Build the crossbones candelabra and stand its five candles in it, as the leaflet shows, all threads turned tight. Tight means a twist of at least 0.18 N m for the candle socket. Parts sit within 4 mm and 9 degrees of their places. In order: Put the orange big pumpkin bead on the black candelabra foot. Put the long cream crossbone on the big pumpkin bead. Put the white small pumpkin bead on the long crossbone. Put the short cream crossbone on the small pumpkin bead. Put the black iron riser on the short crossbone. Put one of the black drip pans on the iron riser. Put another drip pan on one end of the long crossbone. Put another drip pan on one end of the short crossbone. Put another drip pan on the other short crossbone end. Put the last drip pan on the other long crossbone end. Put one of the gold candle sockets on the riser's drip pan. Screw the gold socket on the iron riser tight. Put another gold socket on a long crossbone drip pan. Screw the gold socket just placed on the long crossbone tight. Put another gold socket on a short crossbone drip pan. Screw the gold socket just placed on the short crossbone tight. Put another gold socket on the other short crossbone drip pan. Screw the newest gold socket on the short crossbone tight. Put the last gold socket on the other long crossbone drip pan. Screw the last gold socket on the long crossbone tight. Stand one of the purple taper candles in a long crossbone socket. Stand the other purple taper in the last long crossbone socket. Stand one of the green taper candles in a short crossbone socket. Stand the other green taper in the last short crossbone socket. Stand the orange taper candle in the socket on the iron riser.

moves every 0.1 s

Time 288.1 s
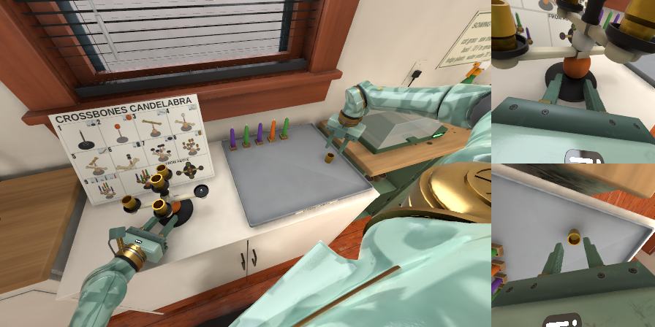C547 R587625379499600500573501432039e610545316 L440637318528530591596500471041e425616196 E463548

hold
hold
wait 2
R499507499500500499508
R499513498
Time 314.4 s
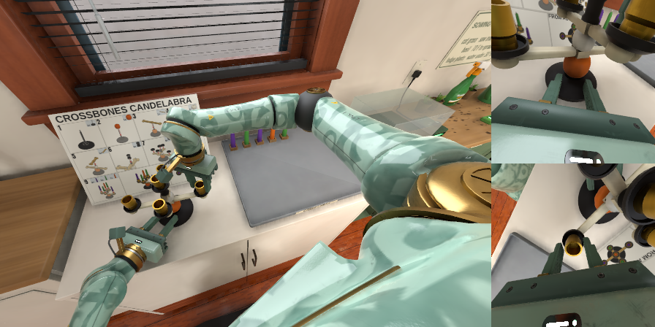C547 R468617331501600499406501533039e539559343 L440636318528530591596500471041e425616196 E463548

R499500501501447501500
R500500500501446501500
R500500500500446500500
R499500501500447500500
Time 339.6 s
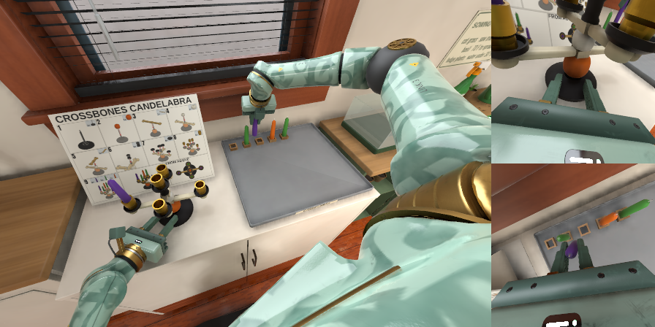C547 R509607399495593537599500512017e571537342 L440636318528530591596500471041e425616196 E463548

R469490456
R469492454
R468492454499499500500
R468492454
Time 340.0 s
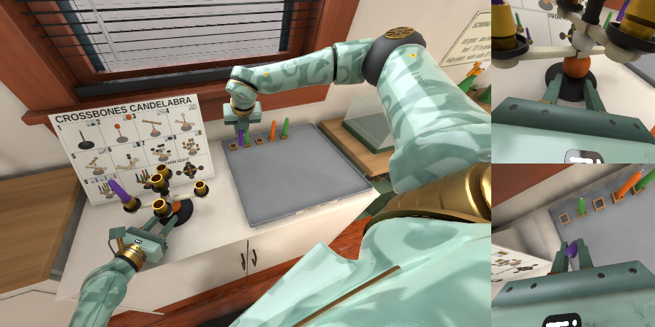C547 R496603379495593537599500512017e567533342 L440636318528530591596500471041e425616196 E463548

R468492455
R469492455
R469492454
R469492455
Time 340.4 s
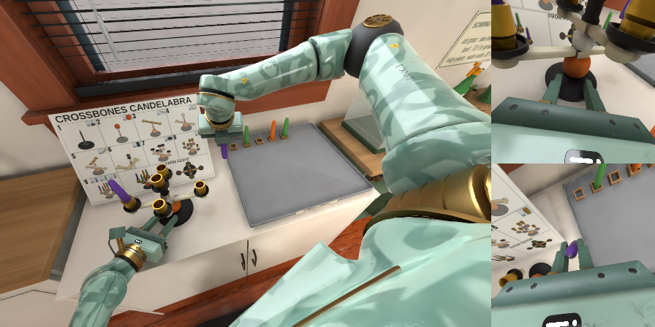C547 R482599359495592538599500512017e556529344 L440636318528530591596500471041e425616196 E463548

R469492455499500500500
R470491456
R472492459
R479495470
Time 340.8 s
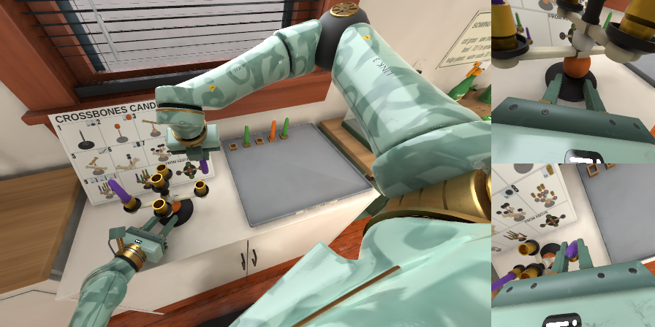C547 R470595341496593538599500512017e540525342 L440636318528530591596500471041e425616196 E463548

R488497483
R494498492
R497499496
hold
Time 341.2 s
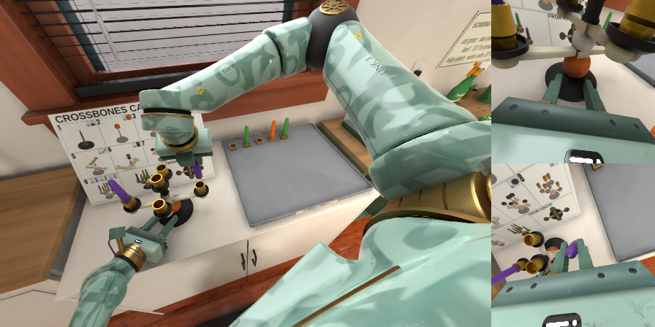C547 R467594337495593537599500512017e535524341 L440636318528530591596500471041e425616196 E463548

hold
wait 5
R500502497
R500504493
R500506491
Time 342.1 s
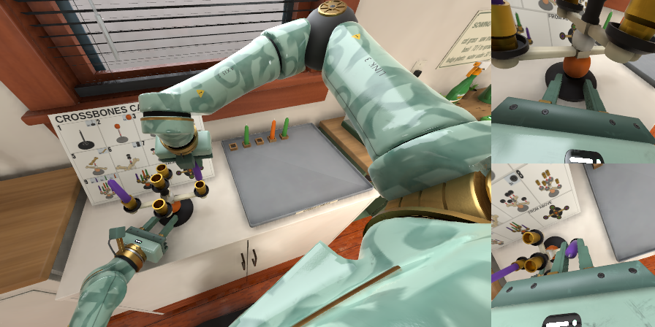C547 R467595335495593537599500512017e534525341 L440636318528530591596500471041e425616196 E463548

R500507492
R500509496
R500510499
R500511500
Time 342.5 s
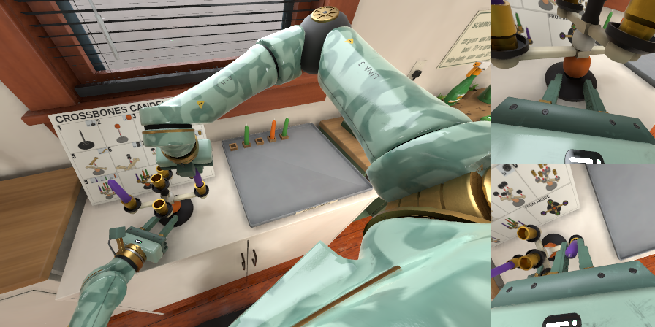C547 R467599333495593537599500512017e532527341 L440636318528530591596500471041e425616196 E463548

R500512501
R500511501
R500510500
hold
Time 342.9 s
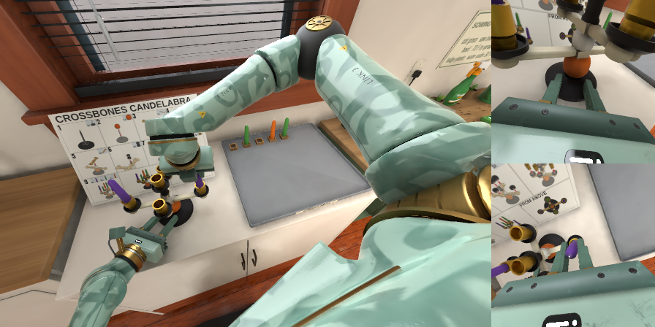C547 R467604333495593537599500512018e531529342 L440636318528530591596500471041e425616196 E463548

hold
hold
R500502501499500499521
hold
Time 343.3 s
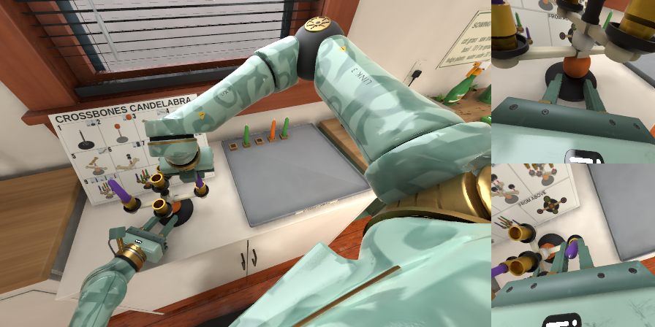C547 R467604333496593537599500512034e531529342 L440636318528530591596500471041e425616196 E463548

hold
hold
R499496501
R499489502
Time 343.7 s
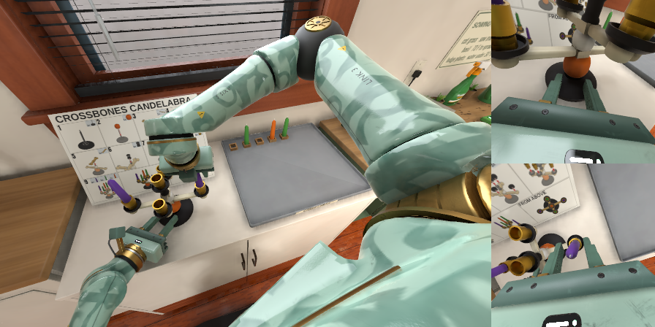C547 R467603333496593537599499512038e531529342 L440636318528530591596500471041e425616196 E463548

R500484510
R502482524
R503483537
R503484545
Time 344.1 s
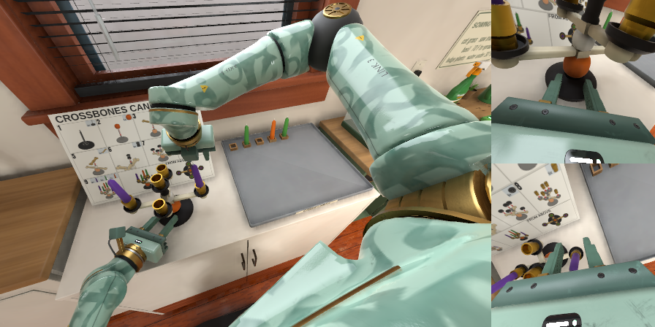C547 R468595345496593537599500512038e537525342 L440636318528530591596500471041e425616196 E463548

R505487549
R509490550501500500500
R514495549
R518501548
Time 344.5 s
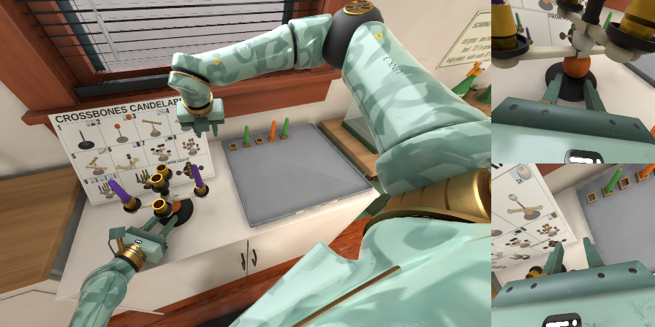C547 R473592366496593537599500512038e545525343 L440636318528530591596500471041e425616196 E463548

R523507545
R527513542
R529516540
R529516539
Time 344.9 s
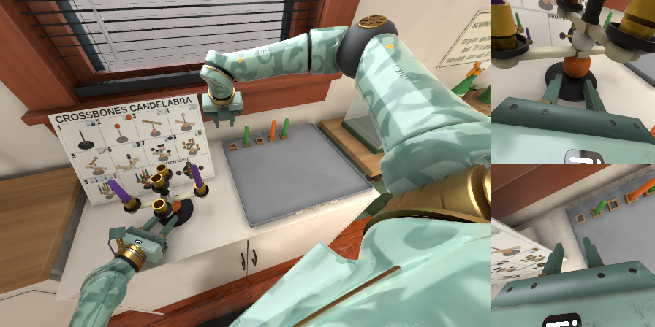C547 R485597384496593536599500512038e554529344 L440636318528530591596500471041e425616196 E463548

R529516539
R530517539
R529517537
R526516535
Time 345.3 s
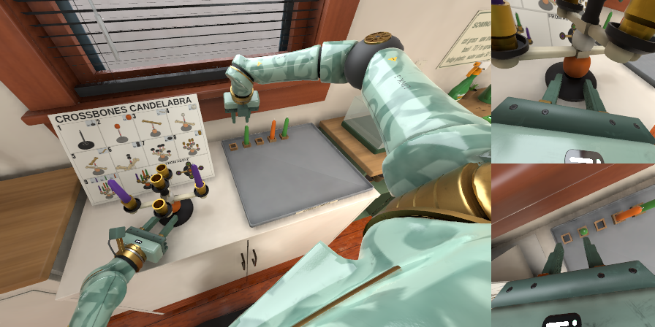C547 R498604400496593536599500512038e560535344 L440636318528530591596500471041e425616196 E463548

R519515526
R510514514
R503510505
R501507502
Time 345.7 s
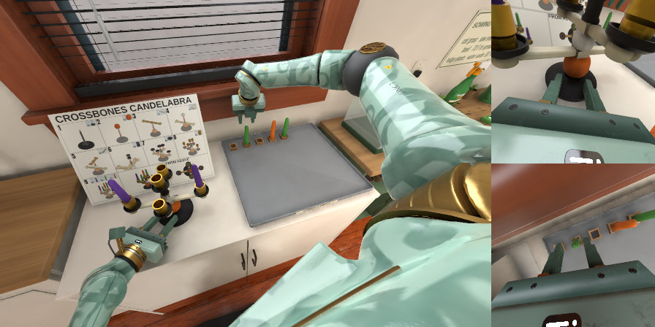C547 R503610406496593536599500512038e561539344 L440636318528530591596500471041e425616196 E463548

R500504501
hold
hold
hold
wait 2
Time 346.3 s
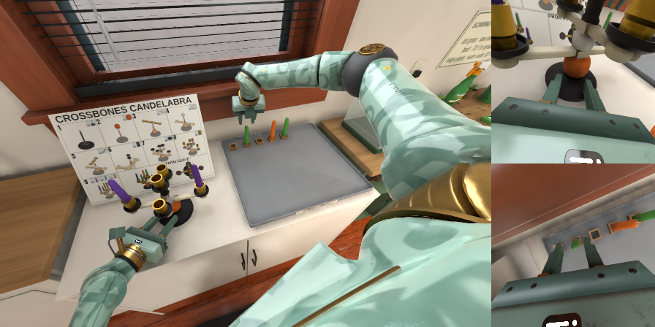C547 R503610406496593537599500512038e561539344 L440636318528530591596500471041e425616196 E463548

R500506501
R500513501500501500500
R499520501
R499523501
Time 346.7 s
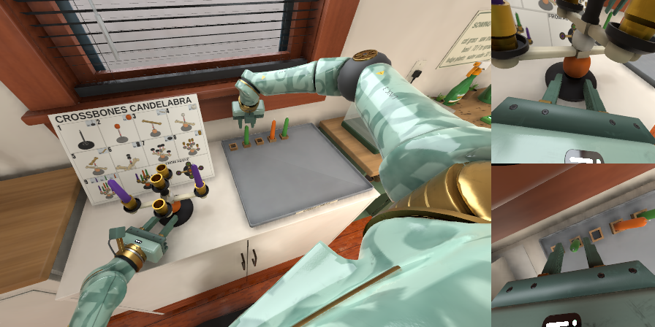C547 R503615406496593537599500511038e559542344 L440636318528530591596500471041e425616196 E463548

R500523501
R500521501
R500516500
R500510500
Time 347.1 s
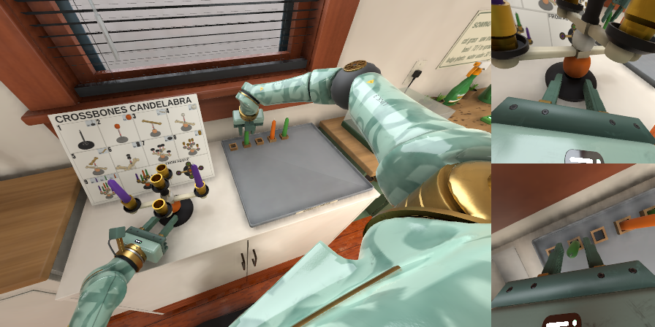C547 R503625406496593537599500511038e558546345 L440636318528530591596500471041e425616196 E463548

R500507500
R499505500
R499503501
hold
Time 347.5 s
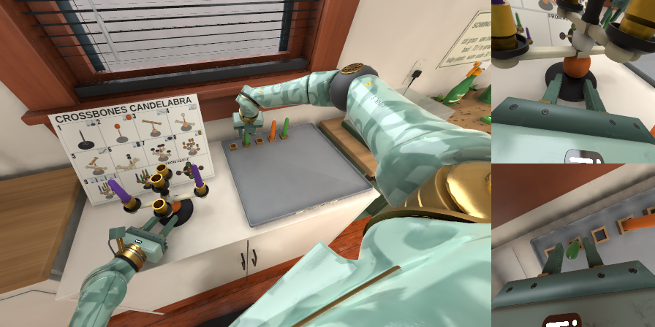C547 R503626406496593537599500511038e557548345 L440636318528530591596500471041e425616196 E463548

hold
hold
R500500500500500500475
hold
hold
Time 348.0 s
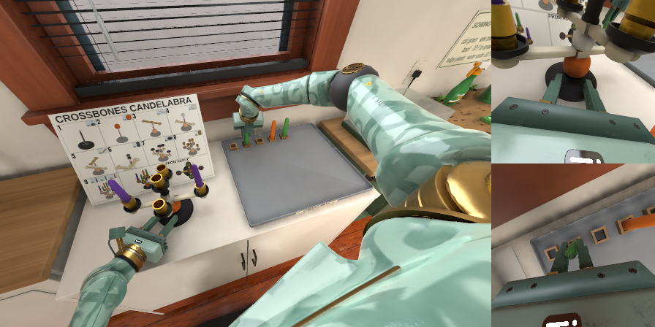C547 R503626406496593537599500511018e557548345 L440636318528530591596500471041e425616196 E463548

hold
R500496501
R500489501500500500495
R498479499
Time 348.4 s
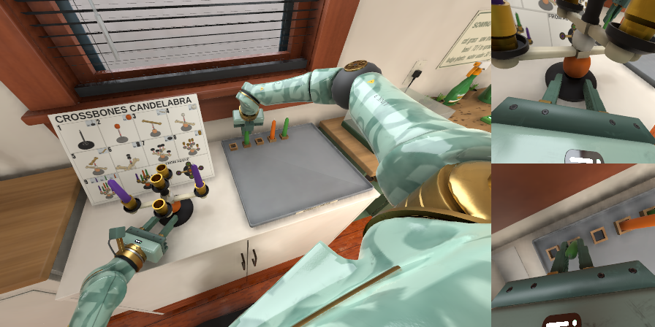C547 R503623406496593537599500511018e558546344 L440636318528530591596500471041e425616196 E463548

R496469495
R491466487500500500500
R483471474
R477476465
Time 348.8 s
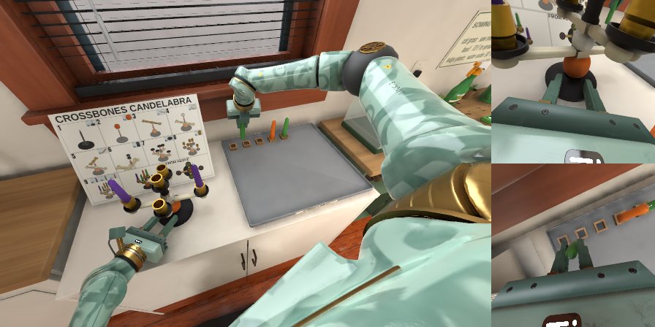C547 R499610400496593538599500511018e560539344 L440636318528530591596500471041e425616196 E463548

R475477461
R475476460
R474476460
R474477460
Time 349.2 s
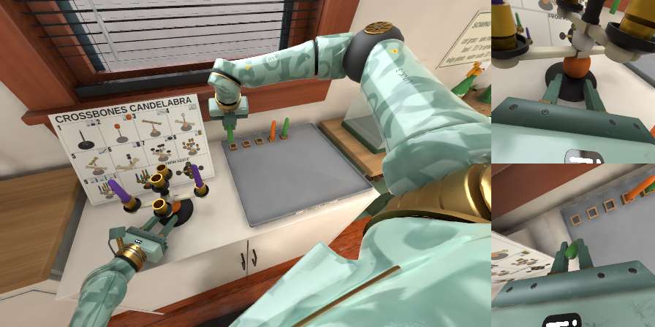C547 R486598380496592538599500511018e558531344 L440636318528530591596500471041e425616196 E463548

R474477460
R474476460
R474476460
R474477460
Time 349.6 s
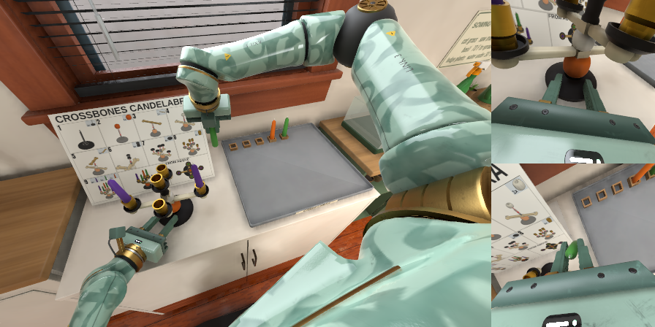C547 R477589365496592538599500511018e549524343 L440636318528530591596500471041e425616196 E463548

R475477460
R474479460
R473482459
R473486458499500500500
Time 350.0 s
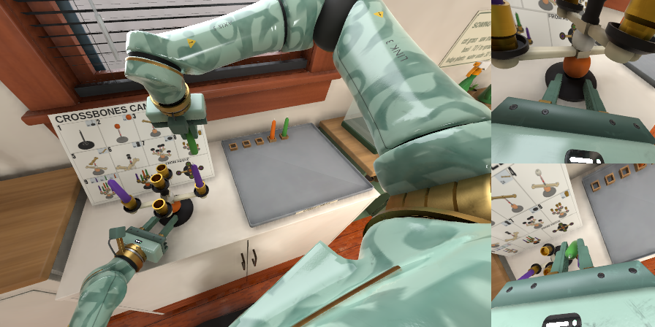C547 R464579344496592538599500511018e537517340 L440636318528530591596500471041e425616196 E463548

R473490457
R472495457
R471500456
R474507459
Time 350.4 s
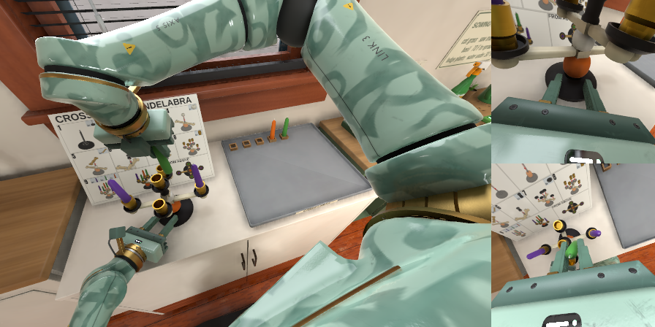C547 R453577327496592538599500511018e521513333 L440636318528530591596500471041e425616196 E463548

R479516466
R486520477
R493518490
R497512498
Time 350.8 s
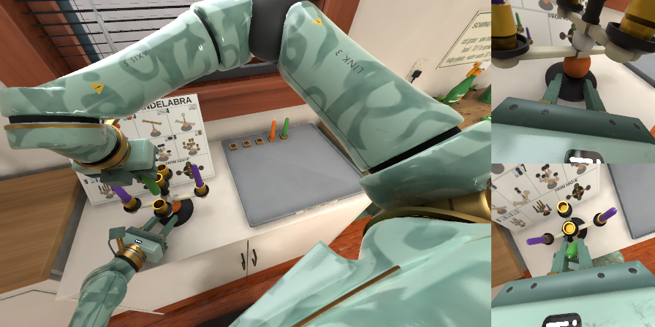C547 R446585317496592538599500511018e510517329 L440636318528530591596500471041e425616196 E463548

R499508500
R500504500
hold
R500500501499500500500
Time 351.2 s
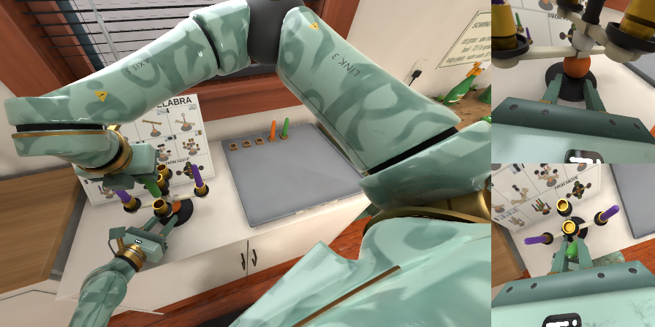C547 R446586316496593538599500511018e510518329 L440636318528530591596500471041e425616196 E463548

hold
hold
R500501501
hold
hold
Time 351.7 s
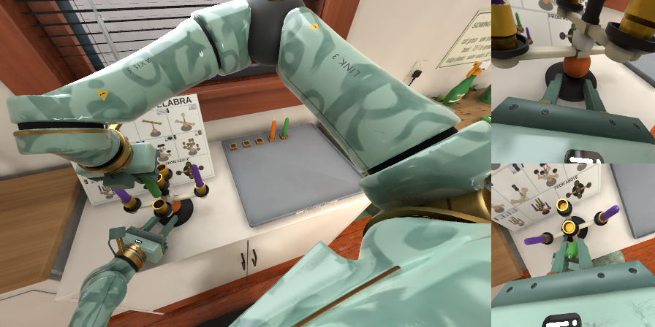C547 R446586317496593537599500511018e510519330 L440636318528530591596500471041e425616196 E463548

hold
R500501499499500500500
R501501498498500500500
R501502496496500499500
R501504494494500499500
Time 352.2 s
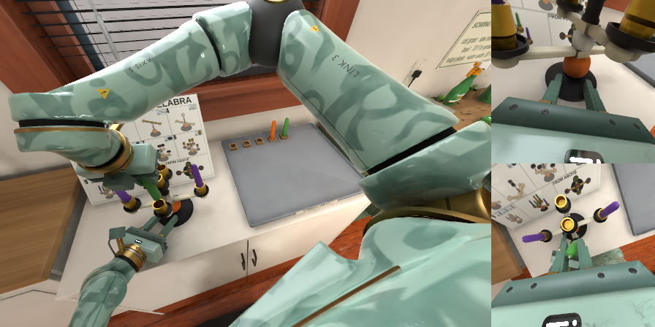C547 R446587315497594533599500511018e510519330 L440636318528530591596500471041e425616196 E463548

R501506495495500499500
R501508497497500500500
R500509499
R500510501
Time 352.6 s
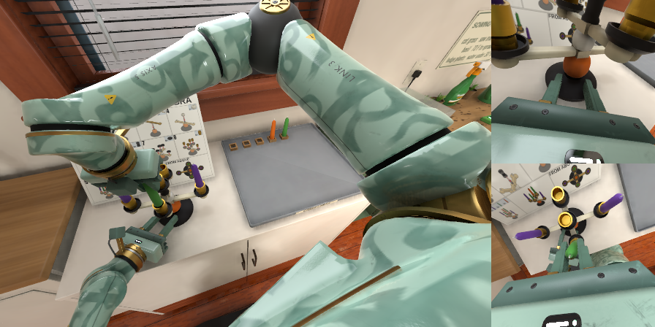C547 R447591314497596529599500511018e510522331 L440636318528530591596500471041e425616196 E463548

R500511501
R500511501
R500510501
R500509501e498509501
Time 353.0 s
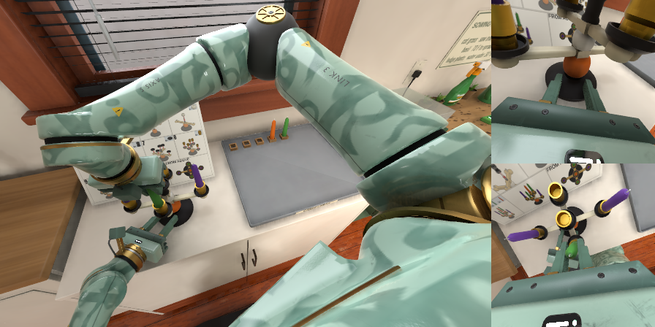C547 R447595314496595529599500511017e510525332 L440637318528530591596500471041e425616196 E463548

R500506501
hold
hold
R500504501500500499521
hold
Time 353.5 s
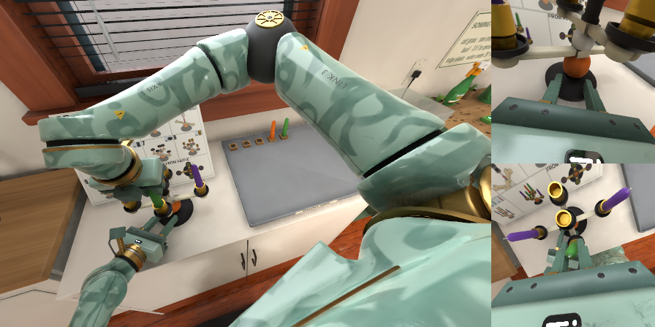C547 R446595314497595530599500511018e509526332 L440637318528530591596500471041e425616196 E463548

hold
R500504502
hold
hold
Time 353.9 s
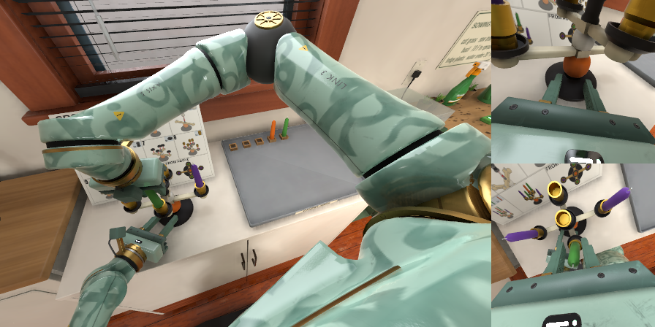C547 R447596314497595530599500511039e509526332 L440637318528530591596500471041e425616196 E463548

hold
hold
R500495500
R500488501
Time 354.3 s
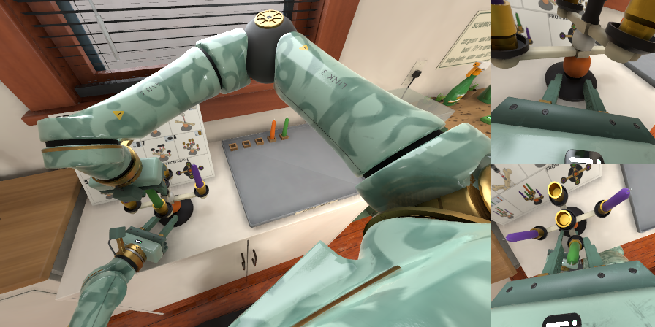C547 R447595314497595530599500511039e509526332 L440637318528530591596500471041e425616196 E463548

R503478506
R508467513
R515468523500501500500
R523481535
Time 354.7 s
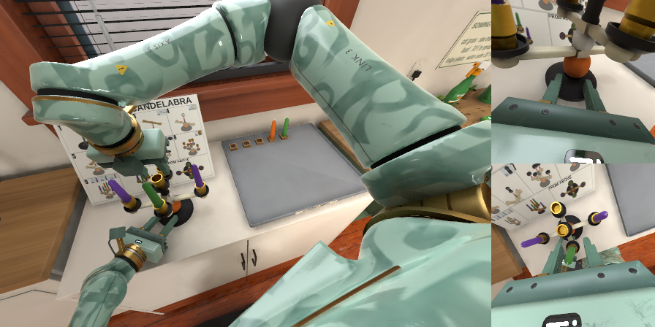C547 R450583319497595530599500510039e516519333 L440637318528530591596500471041e425616196 E463548

R528494543501501500500
R529501546501502500500
R529505545501502500500
R529506545501502500500
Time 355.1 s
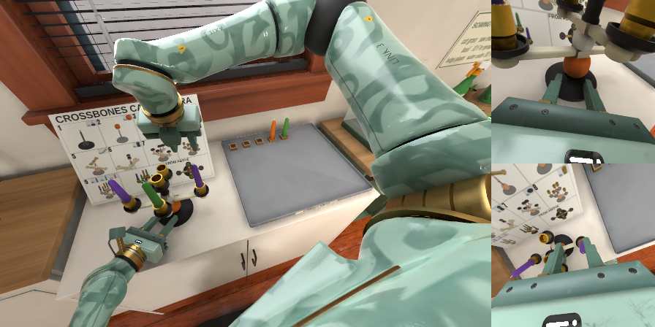C547 R465583340497595531600500508039e533518339 L440637318528530591596500471041e425616196 E463548

R530506545502502500500
R531506545
R531507544501502499500
R532508543501502499500
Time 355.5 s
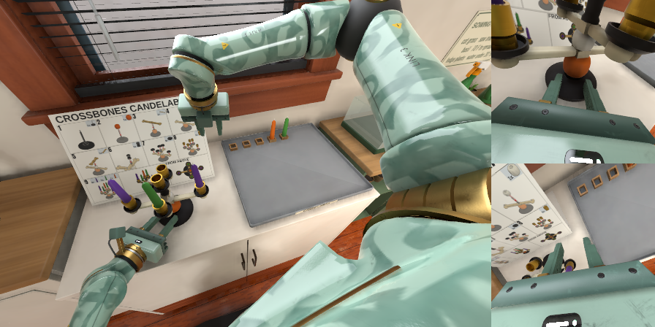C547 R479586359498595532600500505039e549521342 L440637318528530591596500471041e425616196 E463548

R532508542502502500500
R534509541502502500500
R535511540501502500500
R535511539501502500500
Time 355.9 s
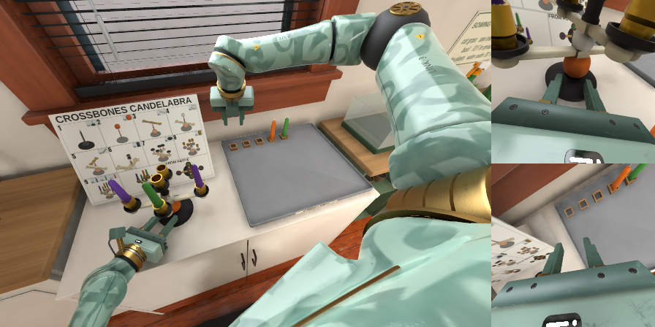C547 R494590377499594533600500503039e562525342 L440637318528530591596500471041e425616196 E463548

R536512538501502500500
R537513537501502499500
R538514536502502499500
R539515535502502500500
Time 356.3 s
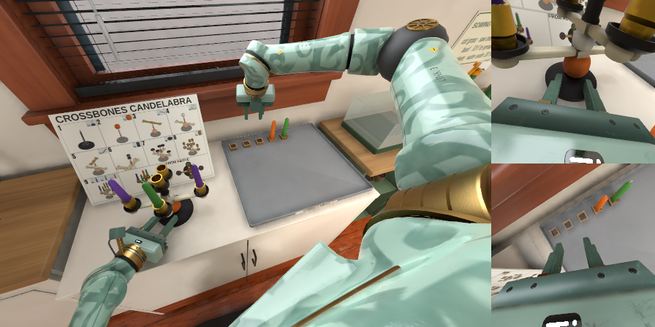C547 R511596392500594535600500500039e572530341 L440637318528530591596500471041e425616196 E463548

R540516534501502500500
R540516533501502500500
R539516532502502500500
R540516531502502500500
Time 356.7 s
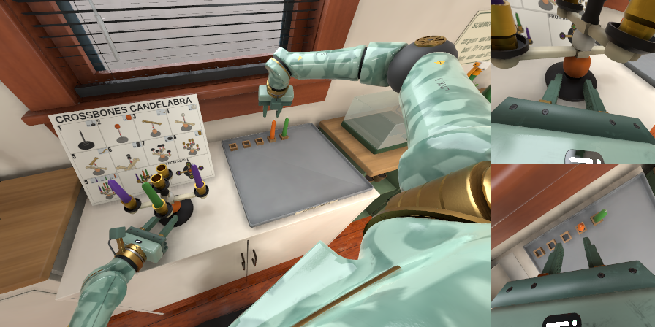C547 R529603406501593536600500497039e579535339 L440637318528530591596500471041e425616196 E463548

R540516531501502500500
R539516531501502499500
R531513525
R519508516501501500500
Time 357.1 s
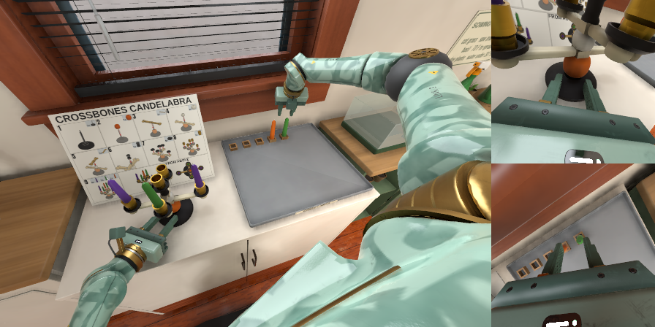C547 R544609418502593537600500495039e581540339 L440637318528530591596500471041e425616196 E463548

R510504509
R505503505
R502502503
hold
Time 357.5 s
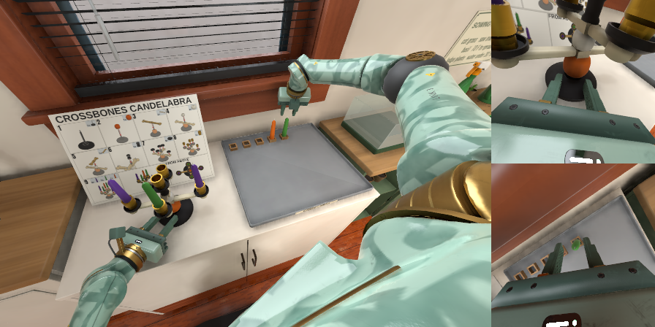C547 R547610420502593537600500495039e580541339 L440637318528530591596500471041e425616196 E463548

R500500501
hold
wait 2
R499506500
R500514500
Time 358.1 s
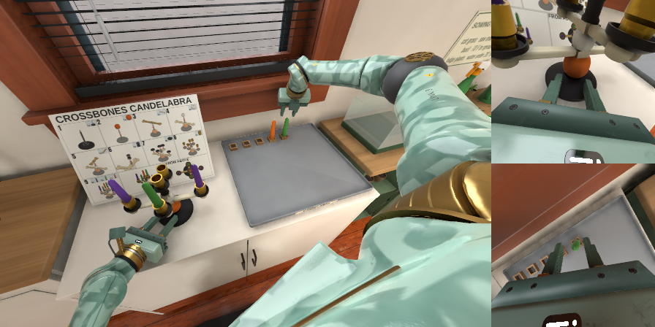C547 R546612420502593538600500495039e580541339 L440637318528530591596500471041e425616196 E463548

R500521500
R500524500
R500523500
R500521500
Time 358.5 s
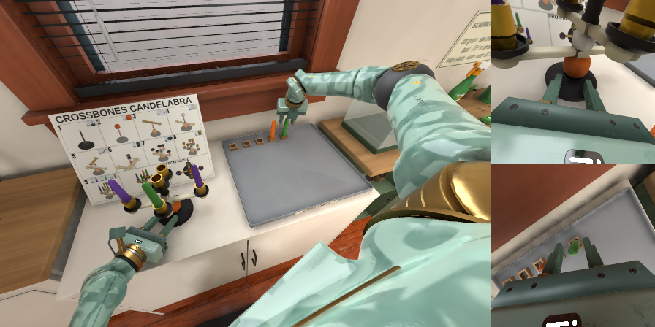C547 R547620420502593537600500495039e578545340 L440637318528530591596500471041e425616196 E463548

R500516500
R500511500
R500507500
R499505501
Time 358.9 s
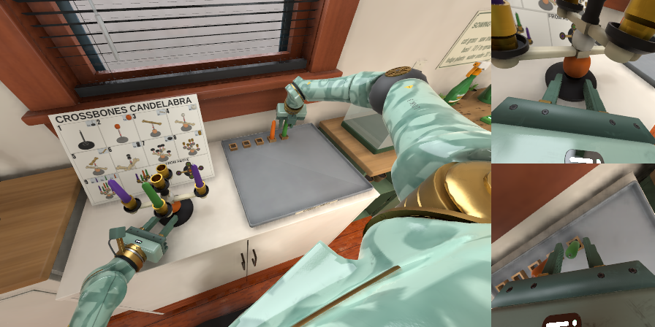C547 R547626419502593538600500495039e577548340 L440637318528530591596500471041e425616196 E463548

R499503501
hold
hold
R500500500500501500474
hold
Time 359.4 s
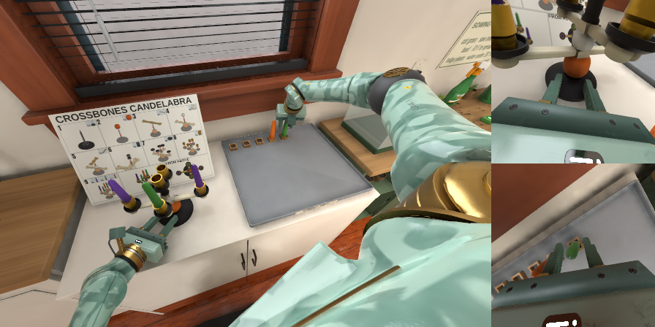C547 R547626419502593538600500494039e577548340 L440637318528530591596500471041e425616196 E463548

hold
hold
R500499501
R500492501
R499482500
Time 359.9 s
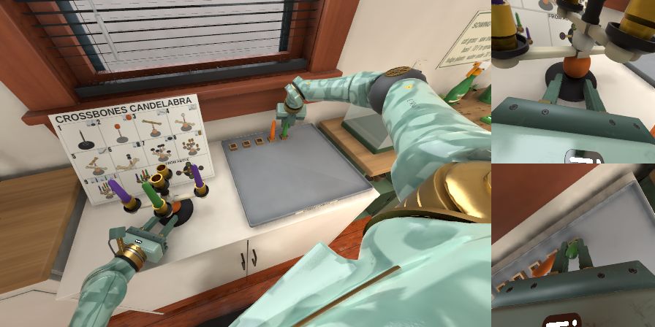C547 R547625419502593538600500494017e577547340 L440637318528530591596500471041e425616196 E463548

R498467499
R496454498
R489449494
R481452488
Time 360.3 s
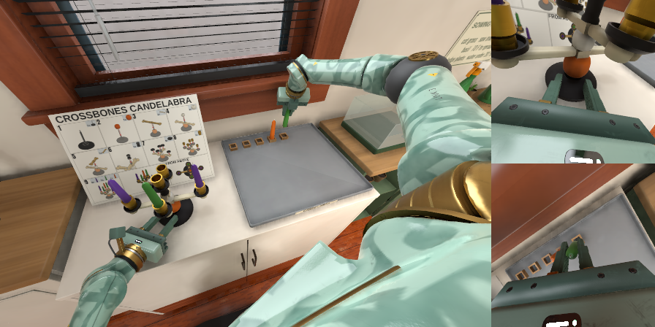C547 R545607418502593538600500494017e581540338 L440637318528530591596500471041e425616196 E463548

R471460481
R464469476
R458478473
R455485471e486486504
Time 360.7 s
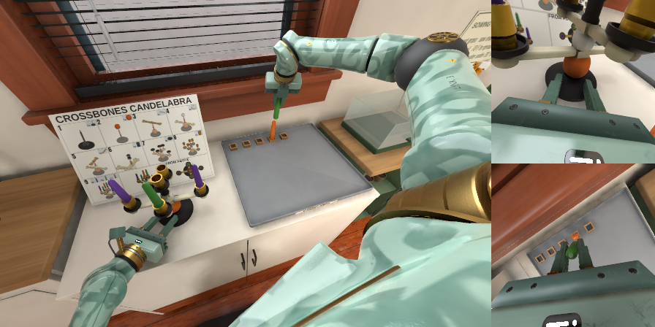C547 R530592408502592538600500494017e581533338 L440637318528530591596500471041e425616196 E463548

R454490469499499500500
R454491469
R454492469
R454493469
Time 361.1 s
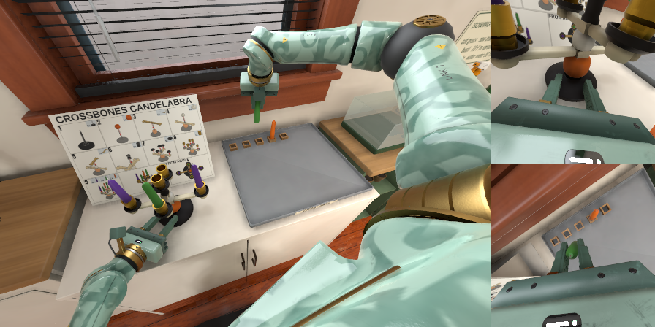C547 R512588396502593538600500494017e572528341 L440637318528530591596500471041e425616196 E463548

R454494469
R454495469
R454497469
R454498469
